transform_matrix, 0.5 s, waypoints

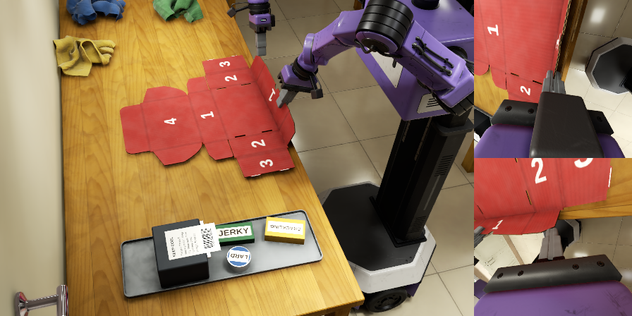R 380 -305 65, 2 39 -92, 0 -92 -39, 0. L 384 -52 61, 36 -15 -92, -93 -2 -36, 3. Base. Camera 771 1021 1028, -16 -67 -73, -97 23 0
right matrix: 1.000 0.000 0.025 0.380 -0.010 -0.920 0.393 -0.305 0.023 -0.393 -0.919 0.065; gripper: 0.000
left matrix: -0.036 -0.934 0.356 0.384 -0.989 -0.017 -0.146 -0.052 0.142 -0.357 -0.923 0.061; gripper: 0.003
base: 0.000 0.000 0.000

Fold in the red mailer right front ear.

right matrix: 0.960 -0.002 0.278 0.431 -0.013 -0.999 0.037 -0.214 0.278 -0.039 -0.960 0.068
left matrix: -0.062 -0.940 0.335 0.386 -0.984 0.003 -0.175 -0.055 0.164 -0.340 -0.926 0.059; gripper: 0.000
base: 0.000 0.000 0.003
